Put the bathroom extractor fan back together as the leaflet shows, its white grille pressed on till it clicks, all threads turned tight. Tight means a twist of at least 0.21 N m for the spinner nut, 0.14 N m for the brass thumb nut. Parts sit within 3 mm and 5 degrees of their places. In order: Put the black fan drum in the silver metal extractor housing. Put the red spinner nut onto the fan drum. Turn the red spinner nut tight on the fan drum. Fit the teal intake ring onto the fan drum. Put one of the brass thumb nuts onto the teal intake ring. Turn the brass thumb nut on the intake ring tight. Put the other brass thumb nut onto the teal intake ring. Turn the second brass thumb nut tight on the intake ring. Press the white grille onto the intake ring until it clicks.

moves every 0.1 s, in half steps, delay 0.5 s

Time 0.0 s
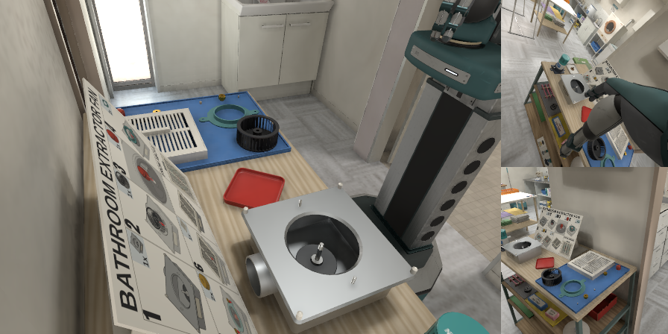C540 R591537399501600499438500422096t515488623i521606624m504606625e657456490

hold
B505500503
B516500510
B531501520
B544501528
B552501532
R499500498 B555502535
B552502535
R502500499 B545501528
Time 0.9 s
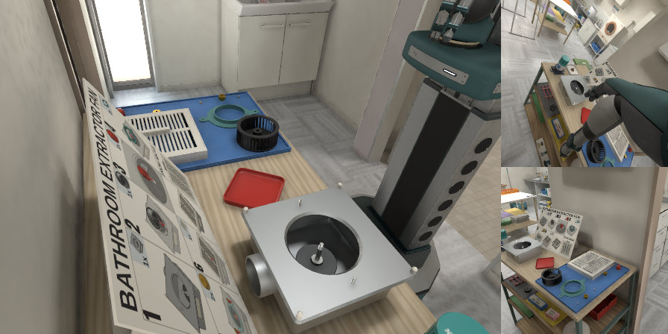C540 R589536396500600499439500421096t515488623i521606624m504606625e654456489

B534501519
B519500512
R503498503
hold
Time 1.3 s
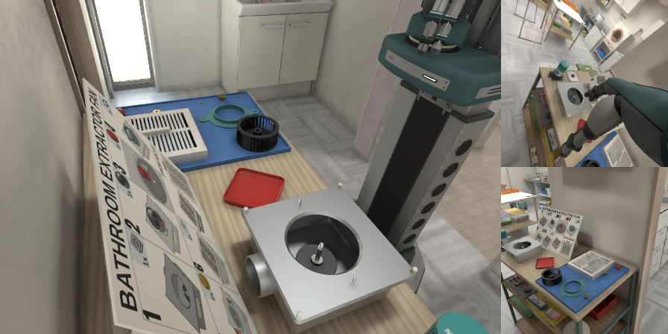C540 R576537381501600499448500415096t515488623i521606624m504606625e633456481

hold
hold
hold
hold
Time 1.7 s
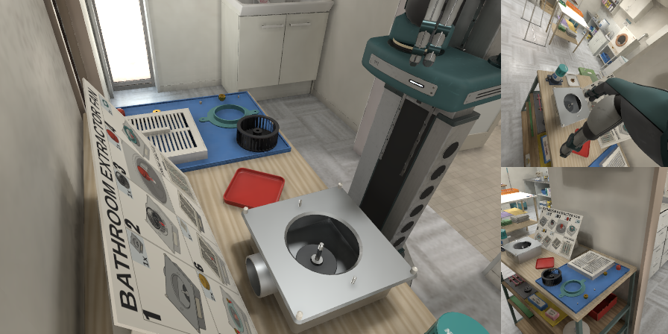C540 R569537373501600500452500412096t515488623i521606624m504606625e619456474

R486506509498506501500t500505501i500495501m500494500
R466514518496510501500t500512501i500488501m500488500
R448520527495516504500t500512501i500486501m500488500
R433526534494522506500t500512500i500489500m500488500
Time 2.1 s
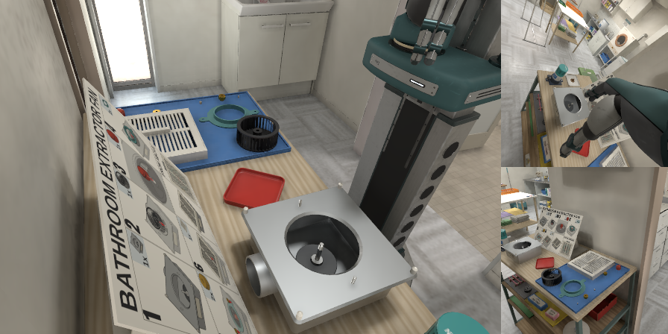C540 R569537373501600500452500412096t515488623i521606624m504606625e619456474

R421532542492524507500t500512500i500489500m500488500
R415536547493526509500t500512500i500489500m500488500
R413538549493526509500t500512500i500489500m500488500
R415544553494526508500t500511500i500488500m500488500
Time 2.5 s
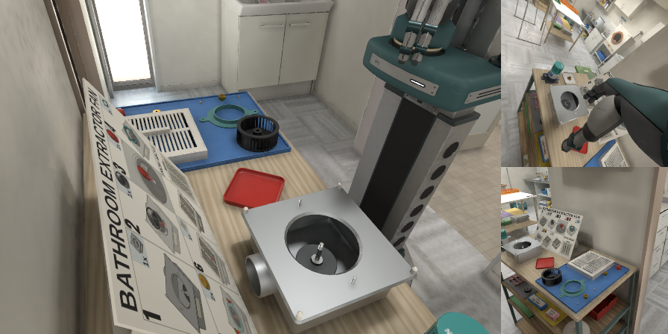C540 R565539376500600498447498415085t515497624i521596626m504598625e620456474

R422550557496526506500t500510500i500489500m500489500
R427556559498524505500t500508500i500494500m500495500
R434560561499522504500t500503500i500497500m500496500
R442566565501522502500t500499500m500499500
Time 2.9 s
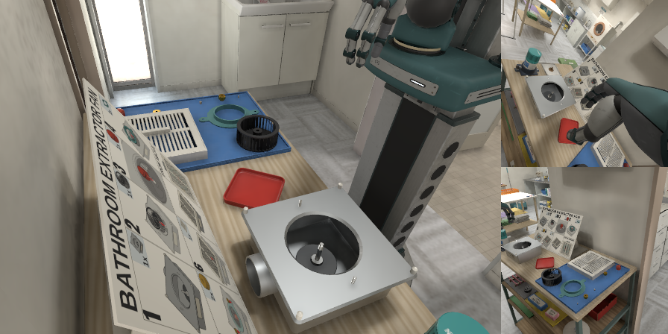C540 R548546384494600492433490427056t515511624i521582626m504583625e620455470

R451572566501522502500t500506499i500495499m500496499
R457576566502520499500t500502500i500500499m500499500
R461576564503520497500i500501500
R461576564503520497500
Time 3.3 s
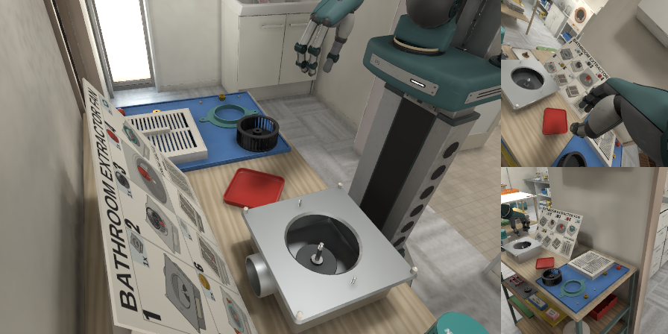C540 R533557395489599491421486441033t515523625i521570626m504571625e615454463

R463576566504518499500
R465574565503518497500
R467568558503518497500
R473558550501514497500
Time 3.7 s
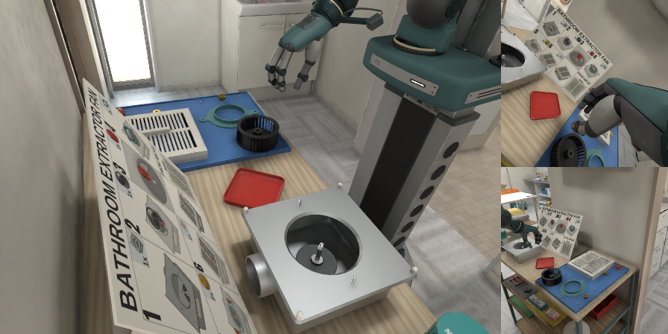C540 R523573408489599493412487454028t515525624i521568625m504569625e602455455

R480544539502510499500
R486528528502506499500
R493514515
R498504507500502500500
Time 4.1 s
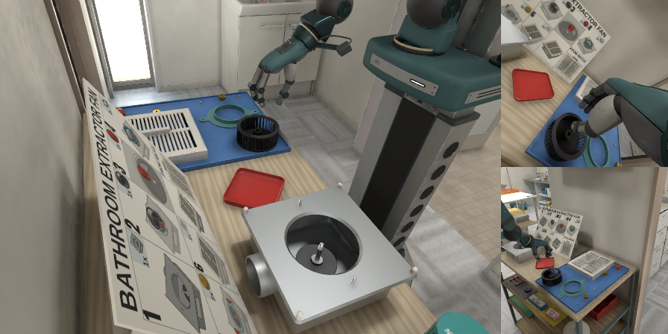C540 R516589420491600496406490466029t515525624i521569625m504569625e584459449

hold
hold
R500516500
R499532498
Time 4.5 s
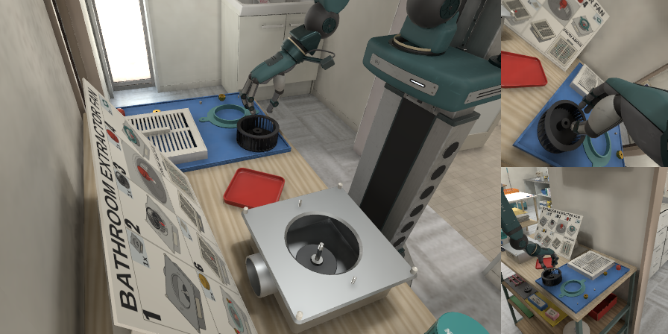C540 R512597427492600498404491472029t515525625i521569625m504569625e572465448

R499540498500498500500
R501544497
R502544499
R500542500
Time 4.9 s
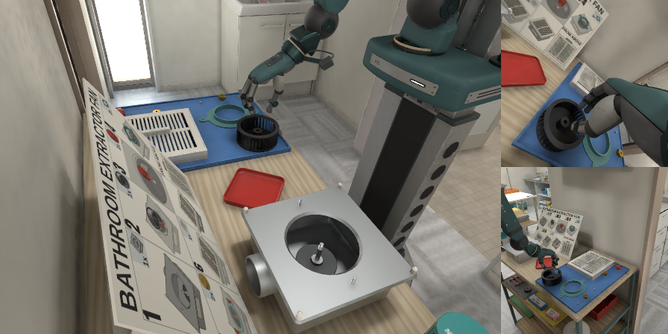C540 R512598428492600497404491473029t515525625i521569625m504569625e572465449

R500536500
R500528500
R503514501
R501504502
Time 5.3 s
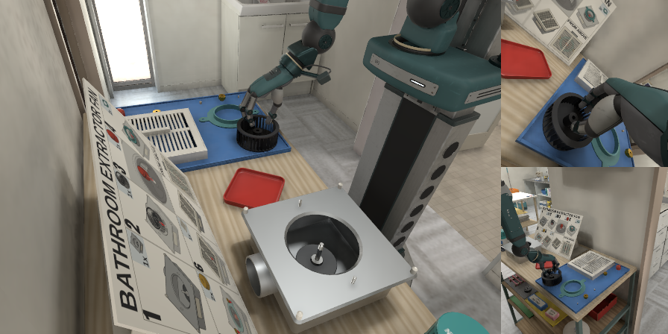C540 R512607427492600498404492472029t515525625i521569625m504569625e563470446

Rm500501500
R500500500
Rt500505500i500495500m500495500
hold
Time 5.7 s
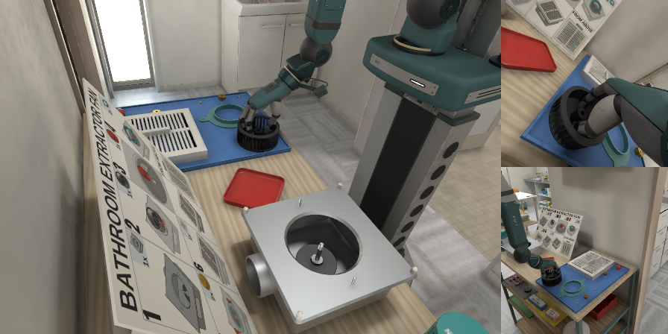C540 R512614427492600498404491472029t515525624i521569625m504569625e556477444

Rt500505500i500494500m500495500
Rt500505500i500494500m500495500
Rt500499500i500499500m500495500
Rt500499500m500495500
Rt500506498i500495498m500499499
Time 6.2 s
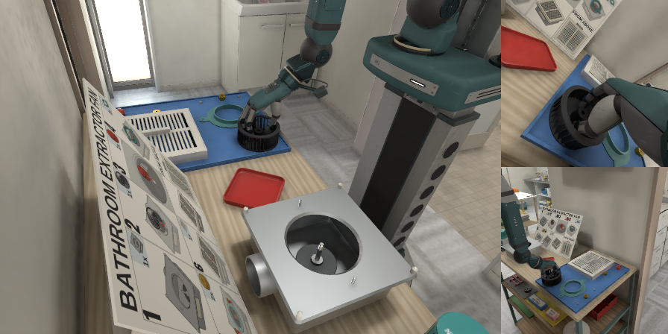C540 R512614427492600498404491472027t515526625i521568626m504568625e555477444

Rt501514497i500491498m500499499
R500498500t501516496i499490498m500498499
R500482500t501514496m500497498
R501462497i499490497m500496498
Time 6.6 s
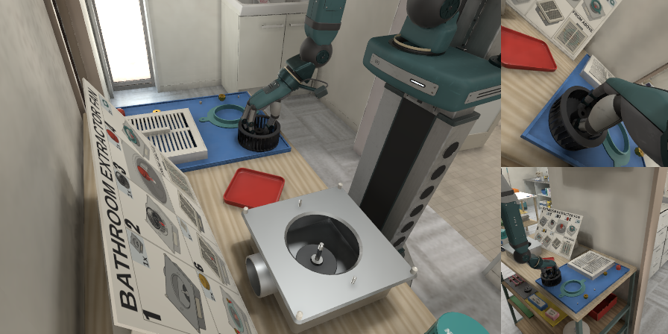C540 R512614427492600498404491472018t515529625i521564626m504561626e555477444

R504446482500494500500
R510438461500488500500t502513496i500489496
R516448435500482500500t502515495i499488496m501495498
R520462412500476500500t502517495i499488496
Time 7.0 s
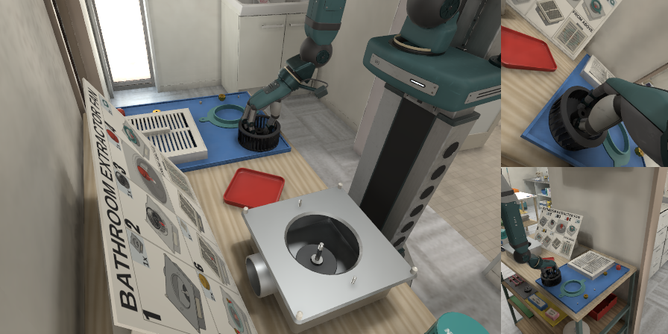C540 R512614427492600498404491472016t515531624i522563626m504561626e555477444

R523468401500474500500t503518495i499488496
R526466398500474500500m500495498
R528466397498474501500
R527468395498476501500
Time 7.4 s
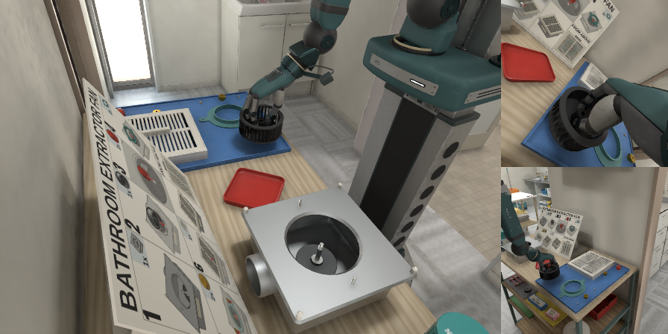C540 R513604423492600497406491468016t515531624i521562626m504561625e566469445

R527474395499476498500
R527476393499476498500
R528482393498478501500
R530490392498478501500
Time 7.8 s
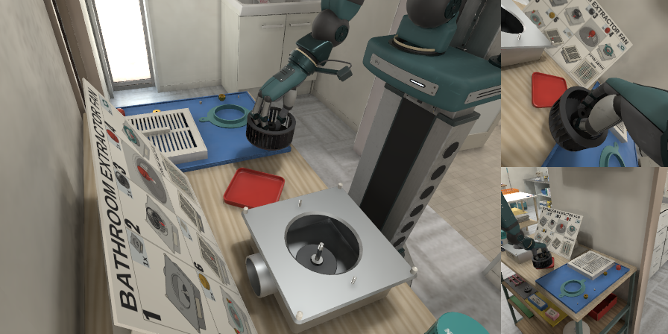C540 R518596404492600496413491451015t515531624i521562626m504561625e575465440

R530498392497480499500
R530502390499480498500
R528502393500480500500
R529502395498482501500
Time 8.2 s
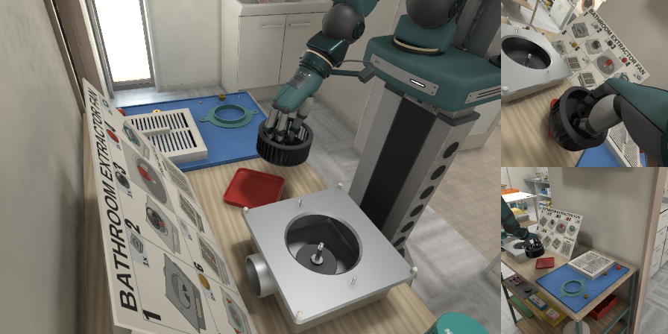C540 R523590382493600495424492436015t515531625i521562626m504561625e581464435

R526504404498486501500
R522504418498488501500
R519502438498492501500
R513500459498494501500
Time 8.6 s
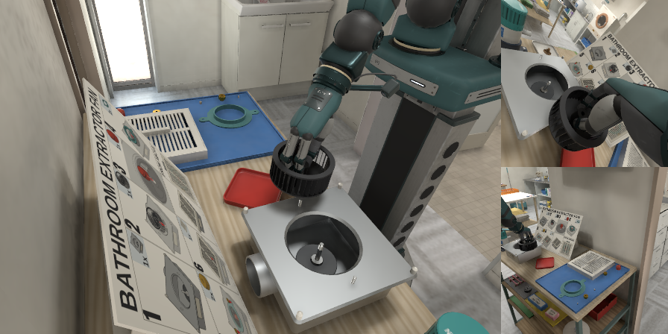C540 R528589359494600494435492425015t515531625i521562626m504561625e581467426

R507500478
hold
hold
hold
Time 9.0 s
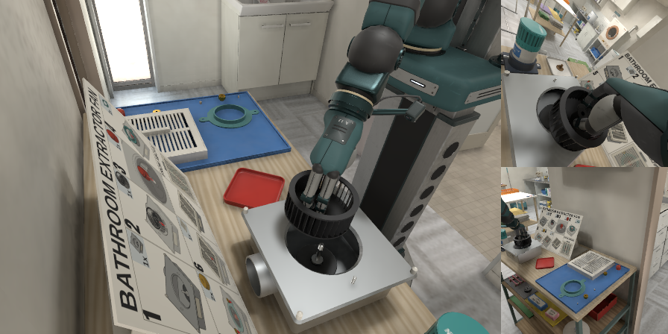C540 R533589339495600493444492417015t515531625i521562626m504561625e581473416

R499516498501504496500
R498532494501508491500
R496534495500508494500
R497526499499504496500
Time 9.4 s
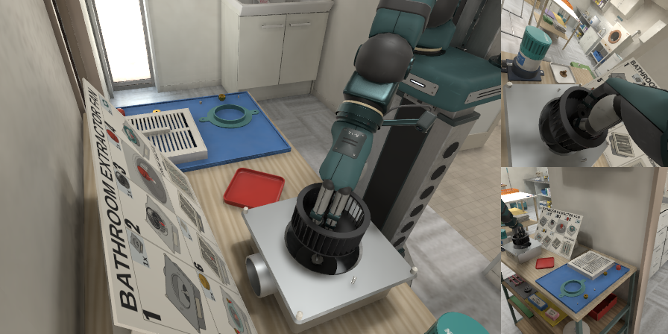C540 R535590333495600493447491416015t515531625i521562626m504561625e582475413

R500520500499502498500
R500518500
R500524500
R500532500
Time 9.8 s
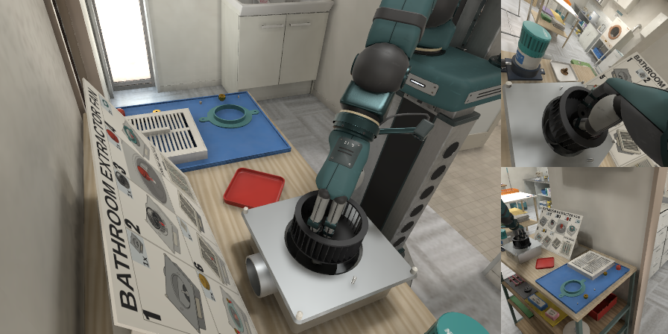C540 R535594332499600493443493418015t515531625i521562626m504561625e580477411

R500534500
R500536500
R500534500
R501528502
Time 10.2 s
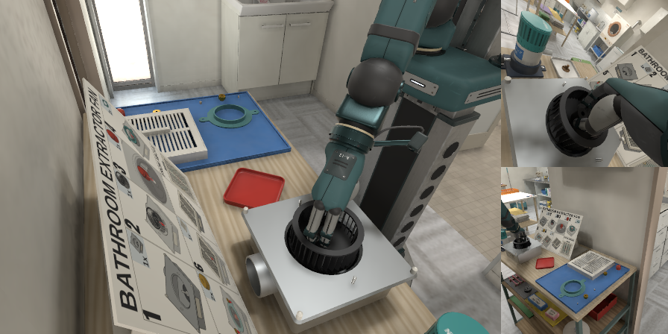C540 R535599332500600493442494419015t515531625i521562626m504561625e579480409

R501516502
hold
hold
Rt503514496i499490497m500497499
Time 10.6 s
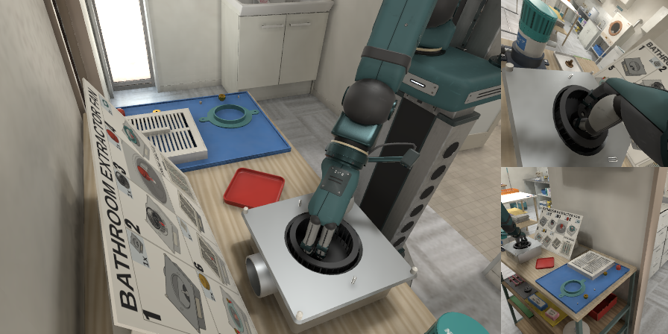C540 R535607332500600493442494419015t515531625i521562626m504561625e576484405

Rt501505499i500497499m500499500
Rt500499500i500501500m500501500
Rt500497500i500503500m500503500
Rt500495500i500505500m500505500
Rt500494500i500507500m500508500
Rt500496500i500504500m500506500
Rm500503500
Rm500503501
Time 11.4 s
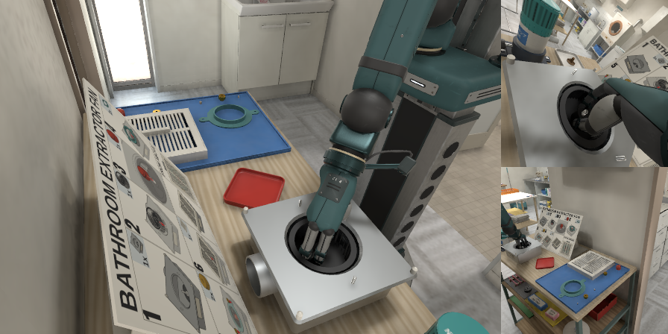C540 R535609332500600493442494419017t515530625i522563626m504561625e575486404

hold
R500498500t501499500m500503501
R500480500
R500460500m500503500
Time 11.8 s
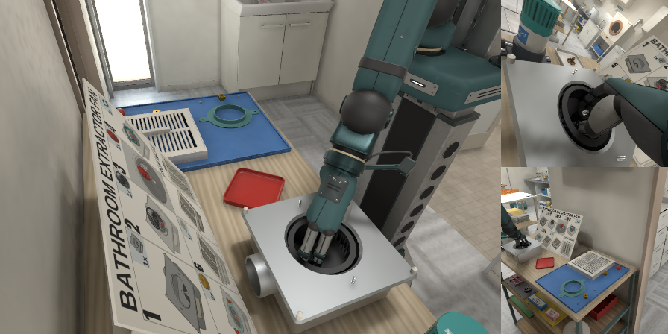C540 R535610332500600493442494419028t515525625i522570626m504567625e575487404

R500436500503498501500m500501500
R497422503501498502500m500499500
R486420515496502506500
R471428531492506507500
R451452553485512512500
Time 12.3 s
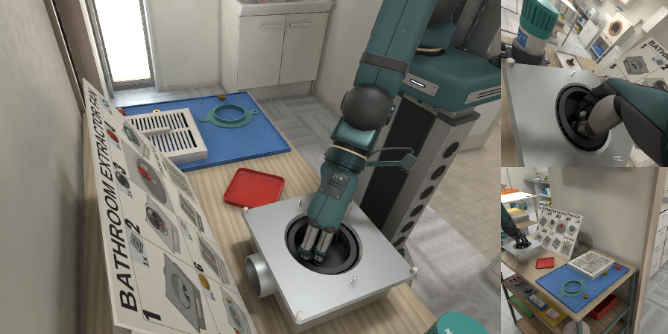C540 R535607332500600492442494419030t515524625i522570626m504570626e576485404

R433478570479518518500
R427488576477520521500
R426490579479520520500
R426490579480520522500
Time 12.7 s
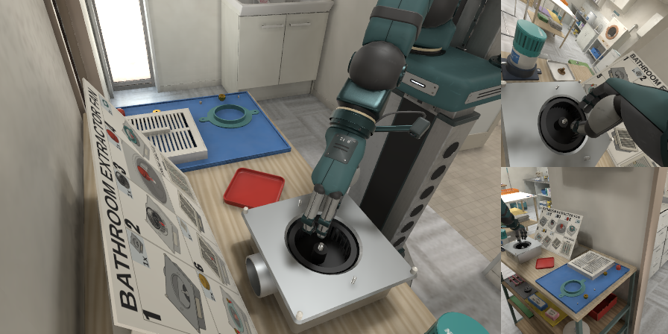C540 R533590334497599491442490419030t516524625i522570626m504569626e580476412

R426492579480520522500
R425494577480520522500
R425494577483520523500
R423496577488520519500
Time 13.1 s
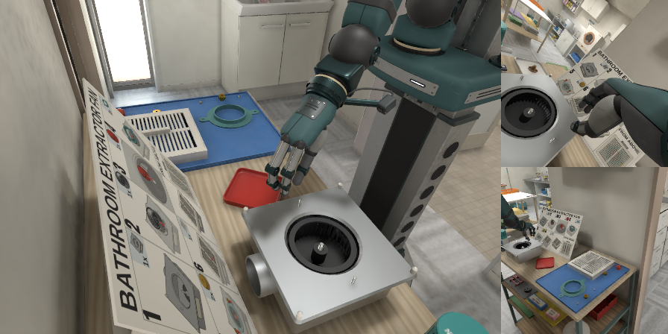C540 R518585348482596477435471430030t516524625i522570626m504569626e578471421

R423498577489520517500
R423502577492520513500
R422504576495520510500
R422506576498520507500
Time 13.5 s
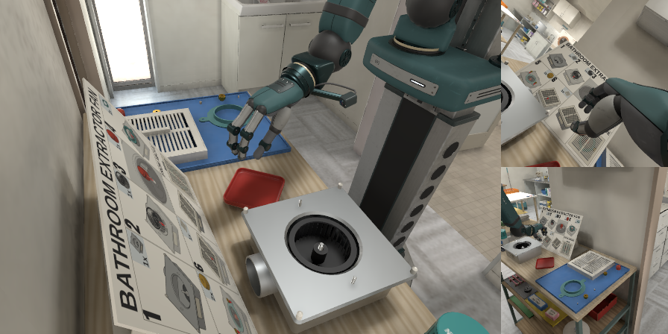C540 R502582364463587467432450446030t516524625i522570626m504569626e571472426

R424510575501518502500
R422510574502518499500
R422514574504518494500
R422516574505518490500
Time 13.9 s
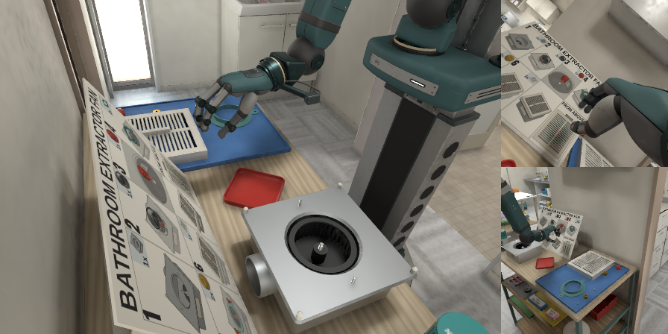C540 R485582381448579468431439461030t516524625i522570626m504569626e563476430

R422518574506516485500
R422520574508516480500
R422524574509516476500
R421526572508514474500
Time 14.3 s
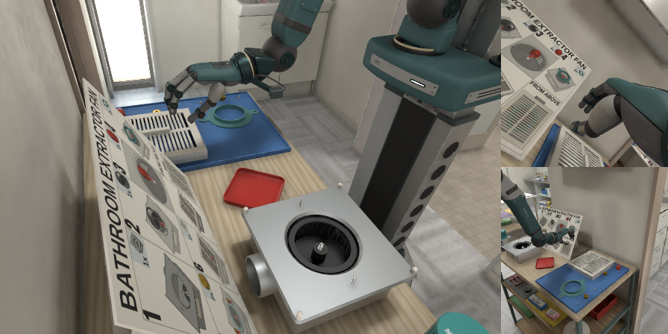C540 R468584396444579476427439471030t516524625i522570626m504569626e555481435

R423526571507514472500
R423526571507514470500
R423528571507512470500
R421530572507512470500
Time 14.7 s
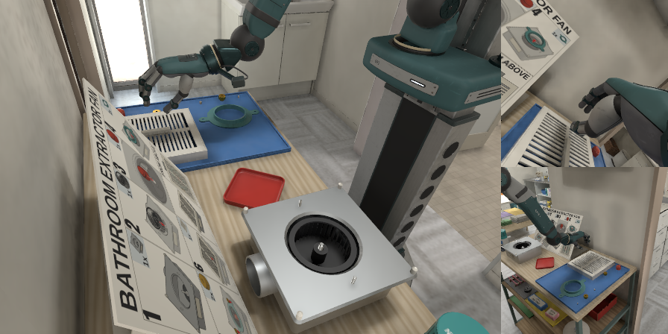C540 R451589412452587486416450478030t516524625i522570626m504569626e549484442

R420528570505512471500
R429526563503510473500
R441522554502508476500
R455516541502506482500
